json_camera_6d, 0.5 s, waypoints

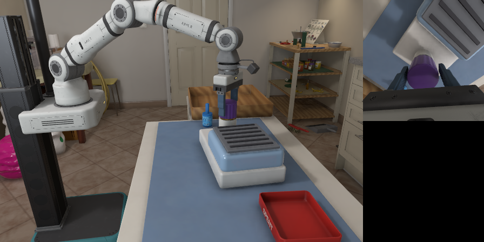R 154 -39 911, 4 93 37, -62 31 -72, 67. Base. Camera 444, -4 -93 -37
{"arm": {"position": [0.154, -0.039, 0.911], "rotation": [0.785, 0.196, -0.588, -0.618, 0.313, -0.721], "gripper": 0.067}, "base": [0.000, 0.000, 0.000]}

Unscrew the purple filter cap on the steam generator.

{"arm": {"position": [0.154, -0.039, 0.912], "rotation": [0.545, 0.289, -0.787, -0.838, 0.232, -0.494], "gripper": 0.067}, "base": [0.000, 0.000, 0.000]}
